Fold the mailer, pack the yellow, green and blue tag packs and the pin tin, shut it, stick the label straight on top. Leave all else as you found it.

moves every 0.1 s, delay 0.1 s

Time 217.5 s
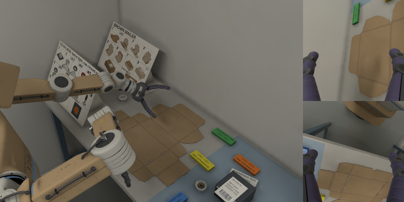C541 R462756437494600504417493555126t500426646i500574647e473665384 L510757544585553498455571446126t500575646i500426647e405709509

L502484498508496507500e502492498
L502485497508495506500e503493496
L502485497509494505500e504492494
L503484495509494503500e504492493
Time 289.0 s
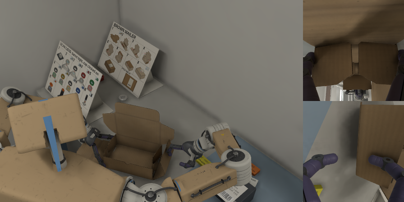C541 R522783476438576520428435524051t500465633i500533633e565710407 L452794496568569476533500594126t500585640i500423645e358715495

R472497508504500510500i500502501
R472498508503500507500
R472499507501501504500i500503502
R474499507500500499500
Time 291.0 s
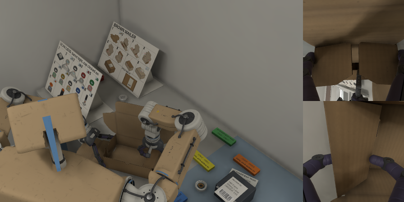C541 R501790483503600508405500531052t500466633i500534634e532698440 L452794496568569476533500594126t500585640i500423645e358715495

R501500499t500504499i500494499
R501503498502500499500i500493498
R502505498504500499500
R503506498505500498500t500503499i500493498
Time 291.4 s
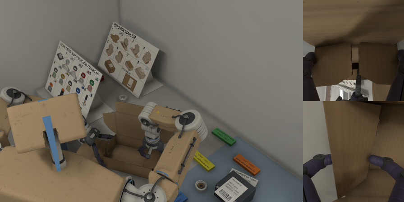C541 R501791483504599510405500531048t500468633i500533634e532699440 L452794496568569476533500594126t500585640i500423645e358715495

R503506497505500498500i500493498
R502506497505500498500t500503499i500493498
R502506497505500499500t500503498i500493497
R503506497505500499500t500503498i500493497
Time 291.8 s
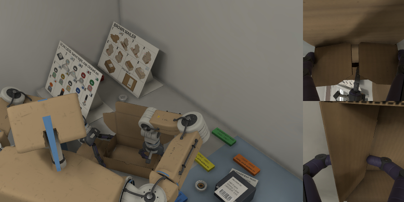C541 R502794483506598518405500531041t500471631i500529632e534700440 L452794496568569476533500594126t500585640i500423645e358715495

R504506497505500498500t500509496i500487494
R503505497506500498500t500509497i500487495
R503503498507500499500i500488495
R503502498508500499500t500505499i500488495
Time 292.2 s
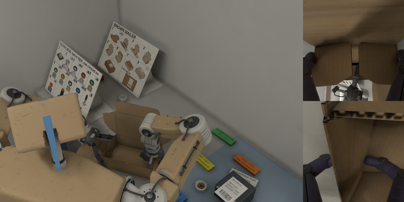C541 R503796483508596526405500531029t500478628i500524630e536702439 L452794496568569476533500594126t500585640i500423645e358715495

R503502498508500499500i500487494
R503503498507500498500t500505499i500486494
R503503498507499498500t500505499i500485493e502502499
R504503498507499499500t500506499i500484494
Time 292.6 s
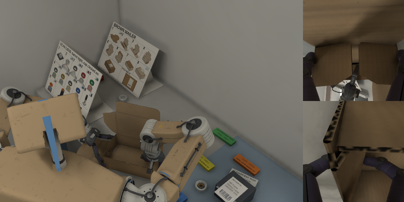C541 R504798483510593536405499530025t500481627i500522629e538704438 L452794496568569476533500594126t500585640i500423645e358715495

R504504498507500499500t500506499i500484493
R503503498505500499500t500506499i500483493
Rt500507498i500483492
Rt500507498i500482492
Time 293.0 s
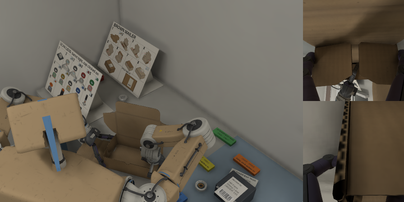C541 R505798483511589544404498529020t500483627i500519629e539705438 L452794496568569476533500594126t500585640i500423645e359715495

Rt500508498i500482491
Rt500509497i500481490
Rt500509497i500480489
R501500499t500510496i500479488
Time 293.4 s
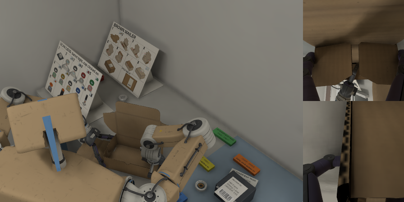C541 R505799483511589544404498529017t500485627i500518629e539705438 L452794496568569476533500594126t500585640i500423645e359715495

hold
Rt500511496i500477487
hold
Rt500511495i500476485
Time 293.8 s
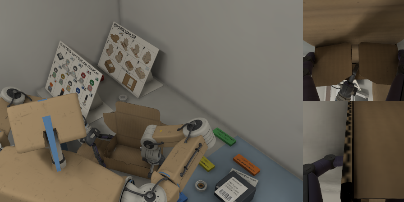C541 R505799483512589544404498529016t500485627i500517630e539705438 L452794496568569476533500594126t500585640i500423645e358715495

Rt500512495i500475484
hold
Rt500513494i500474483
hold
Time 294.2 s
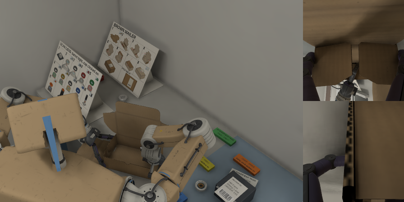C541 R505799483512589544404498529014t500486627i500516630e539705438 L452794496568569476533500594126t500585640i500423645e358715495

Rt500514493i500474481
Ri500473480
hold
hold
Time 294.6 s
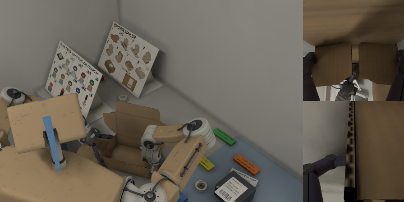C541 R506799483512589544404498529013t500486627i500516630e539705438 L452794496568569476533500594126t500585640i500423645e358715495

R499501500504499501500t500513494i500474481 Lt500488506i500522507
R499502501508498502500t500510497i500479486 Lt500496502i500507503
R498503501509498502500t500506499i500485490 Lt500501499i500499499
R498503501509498501500t500503501i500489493 Lt500503498i500497498
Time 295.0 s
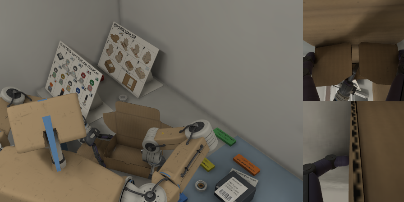C541 R505799483510586549404495528012t500486627i500514630e541706437 L452794496568569476533501595126t500586640i500422644e358715495

Rt500502501i500492494 Lt500504497i500495497
Rt500502500i500495497
R500506500505501498500t500502500i500496498 Lt500501499
R501507499506502496500t500501500i500497499 Lt500499500i500498498
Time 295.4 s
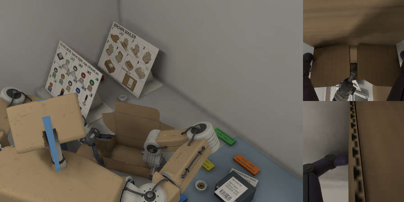C541 R505799484509585552404494526013t500485629i500514629e542707435 L451795496568569476533501594126t500590637i500417642e358715495

R501508498505502495500t500502500i500496499 Lt500497502
R501509497505502495500 Lt500497502
R501509497505502495500 Li500499500
R501510497504502495500i500499500 Lt500498501
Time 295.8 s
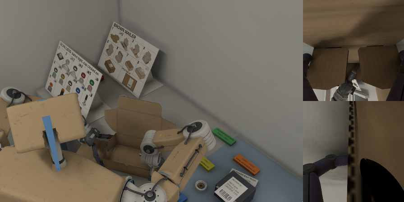C541 R506799484514584553404497529008t500487629i500512629e539708438 L451795496568569476533501594126t500588638i500416640e358715495

R501511497504502495500t500501500 Lt500498501
R501512497504503495500
Rt500501500 Lt500498501
R500512498
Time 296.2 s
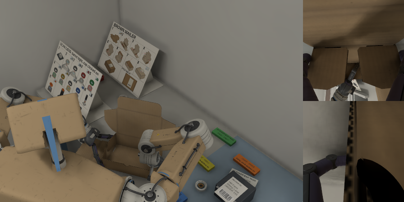C541 R506799483516584552405499530008t500487629i500512629e537707439 L452795496568569476533501594126t500587639i500415640e358715495

Lt500498501
hold
hold
Li500512507
Lt500487506i500521508
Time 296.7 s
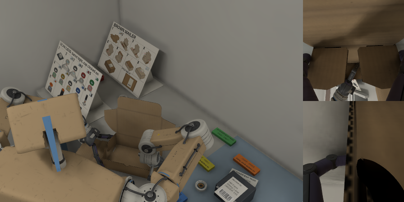C541 R506799483515584552405499530008t500487629i500512629e538708439 L452795496568569476533501595126t500587639i500415640e358715495

Lt500474510i500541510
Lt500462511i500557507
Li500556507
Lt500464509i500555506
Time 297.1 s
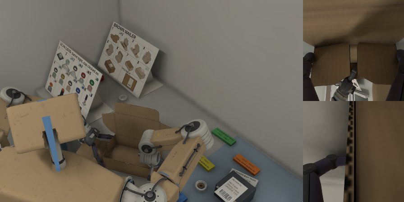C541 R506799483515584552405499530008t500487629i500512629e538708439 L451794496568569476533501594126t500582641i500421643e358715495

Lt500465509
hold
Li500556506
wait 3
R501509498505502496500 Lt500483506i500528507
R501506498505501497500 Lt500499500i500500501
R501503498505500497500 Lt500502499i500498499
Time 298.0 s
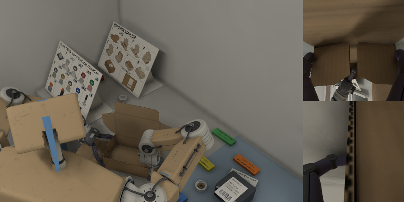C541 R506799483515584552405498530008t500487629i500512629e538708438 L451794496568569476533500595126t500582641i500421643e358715495

R501501498504500498500 Lt500504497i500496497
R500501498 Lt500511492i500491493
Lt500511491i500487491
Rt500501500
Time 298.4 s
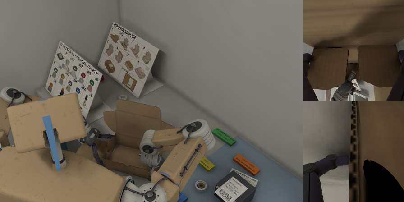C541 R506799483514584553404498529008t500487629i500512629e539708438 L452795496568569476533500594126t500588637i500415640e358715495

Lt500501499i500497497
Lt500498502i500502500
Ri500498500 Lt500497503i500502501
hold
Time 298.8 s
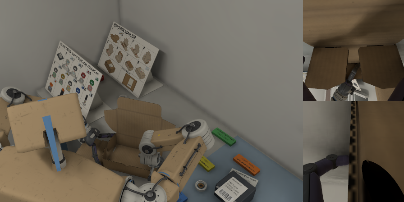C541 R506799483515583553404498530008t500488629i500512629e538708438 L452795496568569476533501594126t500594632i500408635e358715495

hold
R500503498503500499500t500502499
R500505498i500498499
R499507498503500499500
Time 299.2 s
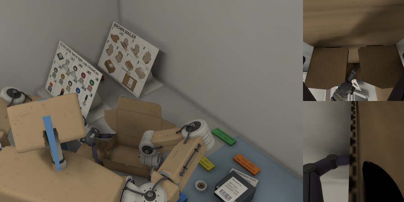C541 R506799484515583554404498529007t500488629i500511630e538708438 L452795496568569476533501594126t500592634i500408634e358715495

R499508498
R500509498504500498500
R500510498504501497500
R500511498503502496500
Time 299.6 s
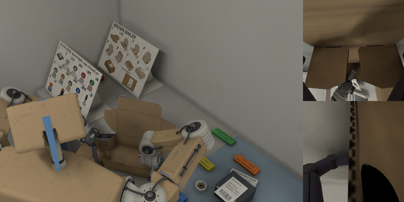C541 R506799483515583554405498530006t500488629i500511630e538708438 L451795496568569476533500594126t500592634i500408634e358715495

R500512498503502496500
R500512499504502496500t500501500
hold
hold
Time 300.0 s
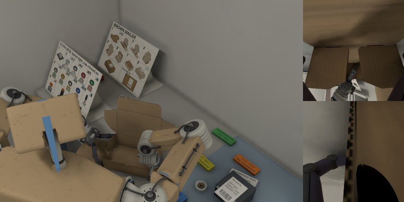C541 R506799483517584552405500531006t500488629i500511629e537708439 L452795496568569476533500594126t500592634i500408634e359715495

R500509498504501497500t500502499i500497499
R500506498503500498500t500504498i500493497
R500503498502500498500t500507497i500490495 L495496501
R500500497i500490495 L489493502501498501500
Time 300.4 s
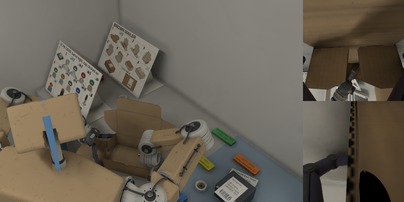C541 R506799483515584551405499530005t500489629i500510629e538708439 L451795496568569476533501594126t500592634i500408634e359715495

Ri500490494e493501504 L482487504502498504500
Rt500507496i500489494 L477480506503499508500
R499500499502500499500 L474474507504499513500
R500501499 L473473507505499516500
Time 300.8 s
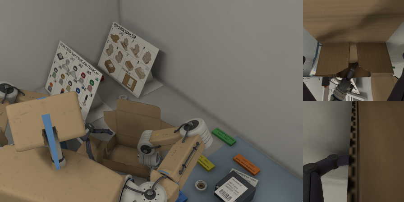C541 R506799483516584552405500530004t500489629i500510630e537707439 L443788499563575480530500595126t500592634i500408634e353708494

L479477505504500514500
L487484503503501510500
L494492501501501506500
L498497500
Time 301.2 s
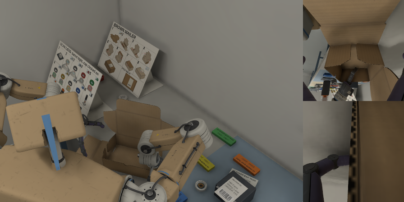C541 R506799483516584552405500530004t500490629i500510630e537707439 L435780502549586485530499595126t500592634i500408634e353695492

L500499500500500501500
L500499499
hold
Lt500498502i500503502
Lt500492506i500509506
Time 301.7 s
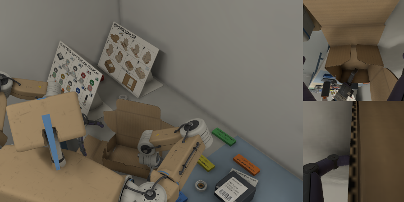C541 R506799483516584552405500530004t500490629i500510630e537707439 L434780502548587485530500595126t500592634i500408634e354694491

Lt500486510i500514510
Lt500485510i500516511
hold
Li500507504
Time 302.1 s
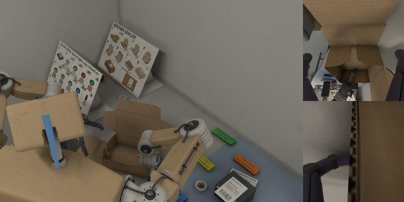C541 R506799483516584552405500530004t500490629i500510630e537707439 L434780502548587485530500595126t500580643i500419643e354694491

Lt500498501
hold
Lt500494500i500507500
L500498499500498501500t500488500i500512500
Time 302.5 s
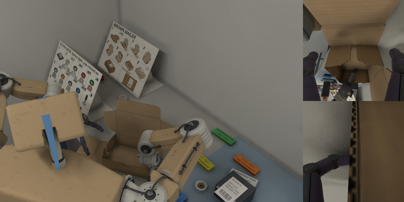C541 R506799483516584552405500530004t500490629i500510630e537707439 L434780502548587485530500595126t500574646i500426647e354694491

L499498499499495501500i500511500
L498498500498491502500t500491499i500511499
L497498501497487504500t500493500i500511500
L496497501496484505500t500494500i500511500
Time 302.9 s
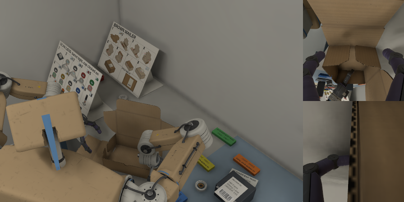C541 R506799483516584552405500530004t500489629i500510630e537707439 L433780502547588488520503598104t500561646i500441647e353694491

L496496500495481506500t500494500i500512500
L495496501494480506500t500494500i500512498
L495496501495480506500t500493500i500512494
L495497501495480506500t500492500i500512488
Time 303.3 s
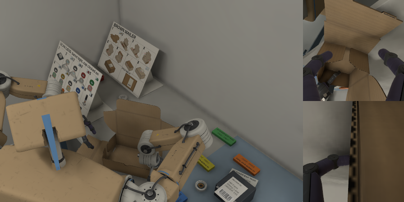C541 R506799483516584552405500530004t500490629i500510630e537707439 L431779503542591493491512599082t500553646i500455646e353693491

L496497501495481506500t500492499i500505493
L496497501495480506500t500492496i500504494e510493499
L496497501495480506500t500492492i500502496e510493499
L495496501495481506500t500493491e509497500
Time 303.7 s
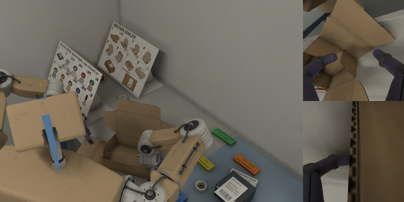C541 R506799483516584552405500530004t500490629i500510630e537707439 L429778504535594498461517591062t500543644i500465636e355691491

L495496501494481506500t500495493
L496497501494480506500t500497495
L496497502495480506500t500498497
L496497501495480506500t500498499i500502499
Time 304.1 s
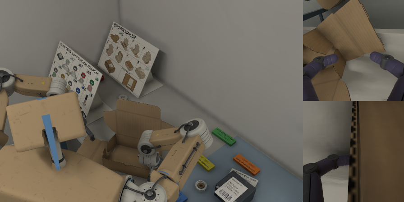C541 R506799483516584552405500530004t500490629i500510630e537707439 L427777505527596499434519573053t500536635i500466633e358689491

L496497501495481506500t500497502i500508498
L495497502495480507500t500500499i500499500
L495497502495481506500t500500498
L496501501495483504500
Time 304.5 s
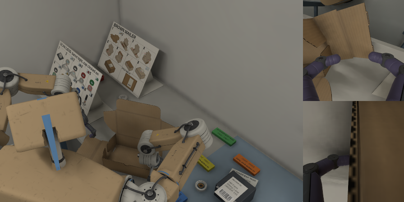C541 R506799483516584552405500530004t500490629i500510630e537707439 L425777507518598498414517548048t500534635i500469633e363689491

L496506501495485502500
L496514500496490498500
L497520500497496495500e489517505
L498519500498499494500e491513503
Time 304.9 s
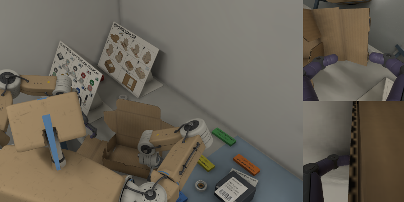C541 R506799483516584552405500530004t500490629i500510630e537707439 L423781507519598494407520530052t500534633i500466633e363692492

L499512499499500495500e492511502
L499505498499500497500
hold
L500499499
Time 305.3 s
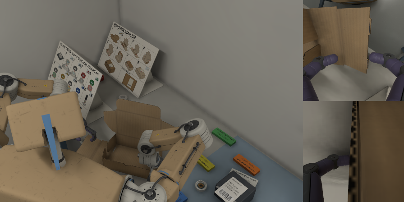C541 R506799483516584552405500530004t500490629i500510630e537707439 L423786507524597492408525529052t500534633i500466633e359697493

hold
L500500499
L499507500500500498500
L500514500499500496500
L503519499498500494500
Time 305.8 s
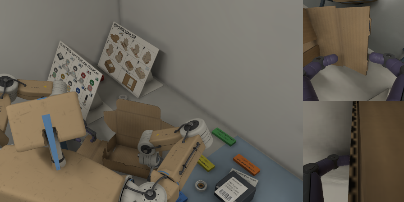C541 R506799483516584552405500530004t500490629i500510630e537707439 L423789508526596492408527529052t500534633i500466633e358698493

L508520498498500494500
L515510495
L522497492
L522484492
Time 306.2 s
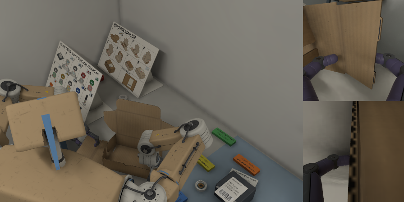C541 R506799483516584552405500530004t500490629i500510630e537707439 L428795506532594489410534529052t500535633i500466633e358705494

L520476492
L521474492
L524477491
L526480491
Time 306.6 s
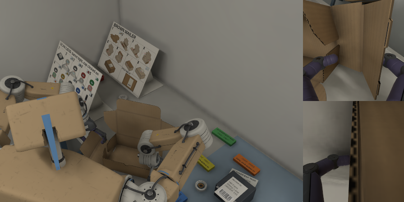C541 R506799483516584552405500530004t500489629i500510630e537707439 L437786504532594490410534529054t500536633i500466633e364701494

L528483490t500497499
L529486489500501499500
L529489489t500495499
L525492490t500495499
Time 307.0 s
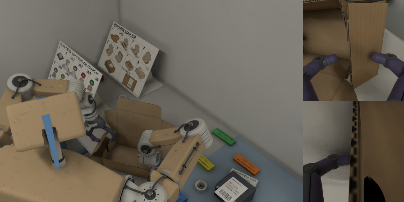C541 R506799483516584552405500530004t500489629i500510630e537707439 L448779500532594490411534529054t500537633i500466633e374698493

L519495493
L510498495
Lt500499501
hold
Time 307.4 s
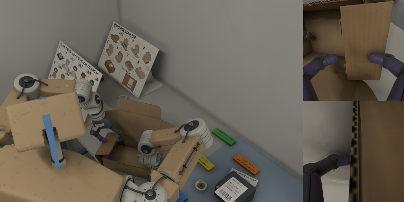C541 R506799483516584552405500530004t500489629i500510630e537707439 L455777498532594490411534529050t500533631i500466633e381697491

hold
Lt500501501
L499500498500503500500t500501502
L498500498500508501500t500502502
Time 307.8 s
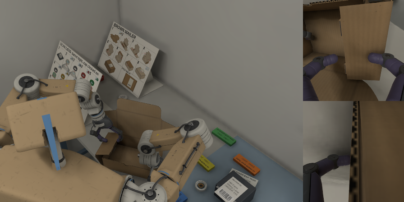C541 R506799483516584552405500530004t500489629i500510630e537707439 L455777498532594489411534530050t500532632i500466633e381697491

L497501497501516501500
L496501496502526501500t500502501
L495501495502531502500t500502501
L495501495502534502500t500502501
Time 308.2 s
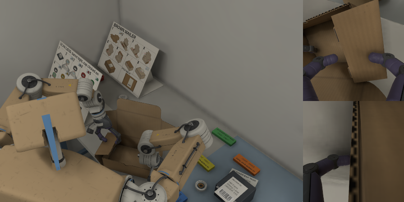C541 R506799483516584552405500530004t500489629i500510630e537707439 L454777496526595483423532555051t500534633i500466633e384695490

L494501495502535502500
L494500495502534502500
L495500494504530503500
L495501495507524504500
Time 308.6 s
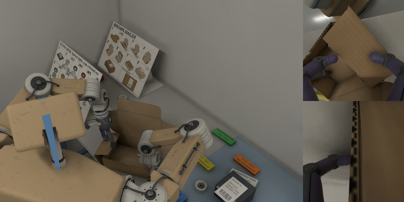C541 R506799483516584552405500530004t500489629i500510630e537707439 L451778494513596476457527586053t500535633i500466633e393692486

L495502496512513506500
L496503497518502508500e514486486
L496503498519491507500
L496502499515483505500t500499499
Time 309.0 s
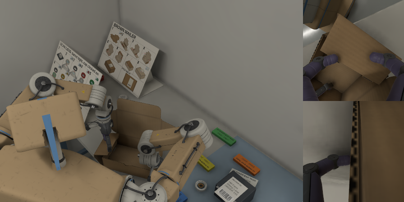C541 R506799483516584552405500530004t500490629i500510630e537707439 L449779494501600495467505594053t500536634i500466633e399686480

L496502500508477503500
L496502500502473500500
L495501500498471498500
L494501501497469498500
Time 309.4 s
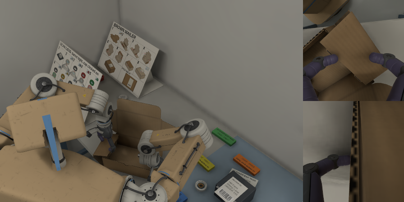C541 R506799483516584552405500530004t500490629i500510630e537707439 L448780494498600504436495577052t500534633i500466633e401686480

L496503502495472494500i500500501
L499504502493478488500
L500505504491485483500i500499502
L501506505490488480500
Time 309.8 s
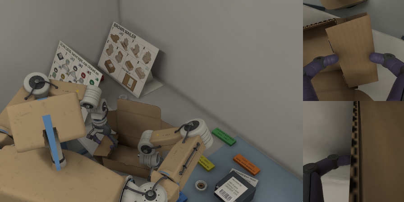C541 R506799483516584552405500530004t500490629i500510630e537707439 L448781495510599496413511547051t500535633i500467633e392691486

L502507505490490478500e452525517
L505508504490491478500i500499500
L509506503492493482500i500500499
L515504501496497488500t500500502
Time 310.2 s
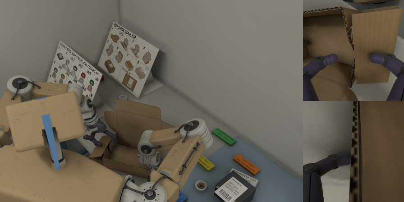C541 R506799483516584552405500530004t500489629i500510630e537707439 L450784497540590486415543529053t500534632i500465634e372701493

L518501500500499496500
L516502499503500504500
L512504498505500512500
L507506497508500518500
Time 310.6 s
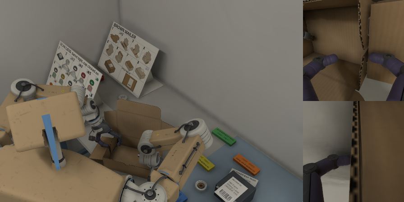C541 R506799483516584552405500530004t500489629i500510630e537707439 L456785498541590487414543528052t500534633i500466633e374704494

L504507497511500521500
L502507498512499522500t500501501
L501506499511499519500
L500504499509499513500
